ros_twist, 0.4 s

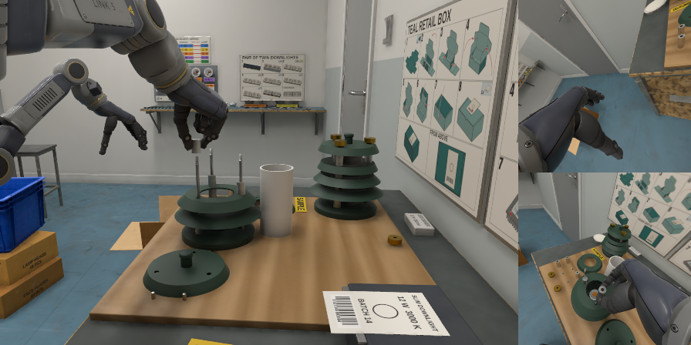R 399 -213 205, 7 40 -91, 99 -17 0, 3, tips 15 35 124, 16 60 125, 7 45 63, -10 42 56, -22 42 51. L 435 273 119, 0 0 -100, -100 0 0, 96, tips 15 12 123, 21 -106 124, 4 -106 125, -13 -107 122, -28 -104 102. Base. Camera 67 -813 321, 60 76 -25, 79 -62 0

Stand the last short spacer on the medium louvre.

right_twist: {linear: {x: 0.000, y: 0.001, z: -0.015}, angular: {x: 0.00, y: 0.00, z: 0.00}}
right_gripper: {position: 0.000}
right_thumb: {thumb_x: 0.000, thumb_y: 0.000, thumb_z: 0.000}
right_index: {index_x: 0.000, index_y: 0.000, index_z: 0.000}
right_middle: {middle_x: 0.000, middle_y: 0.000, middle_z: 0.000}
right_ring: {ring_x: 0.000, ring_y: 0.000, ring_z: 0.000}
right_little: {little_x: 0.000, little_y: 0.000, little_z: 0.000}
left_twist: {linear: {x: 0.000, y: 0.000, z: 0.000}, angular: {x: 0.00, y: 0.00, z: 0.00}}
left_gripper: {position: 0.096}
left_thumb: {thumb_x: 0.000, thumb_y: 0.000, thumb_z: 0.000}
left_index: {index_x: 0.000, index_y: 0.000, index_z: 0.000}
left_middle: {middle_x: 0.000, middle_y: 0.000, middle_z: 0.000}
left_ring: {ring_x: 0.000, ring_y: 0.000, ring_z: 0.000}
left_little: {little_x: 0.000, little_y: 0.000, little_z: 0.000}
cmd_vel: {linear: {x: 0.000, y: 0.000}, angular: {z: 0.000}}
